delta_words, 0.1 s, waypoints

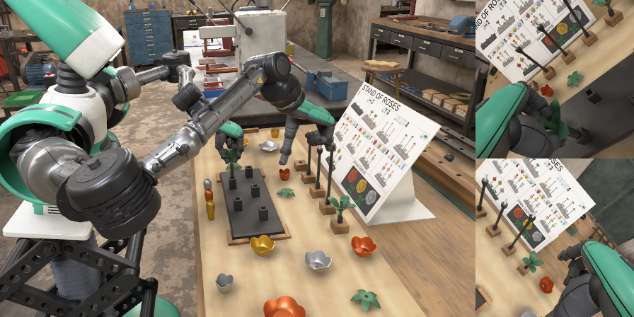R 132 340 711, 1 100 1, 89 -1 46, 72, tips 15 -12 123, 15 106 124, 6 44 75, -10 40 66, -22 39 59. L -36 471 964, 1 100 7, -99 2 -15, 0, tips 16 -35 123, 16 -55 124, 6 -45 63, -10 -43 56, -22 -42 51. Base. Camera 598, -2 44 90, 100 4 0

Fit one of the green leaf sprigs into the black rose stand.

R right 0 tipaway 0 close 1t500500500i500500500m500499499r500500500l500500500 L down 4t500492497i501507498m500500500r500500500l500500500 B500500500
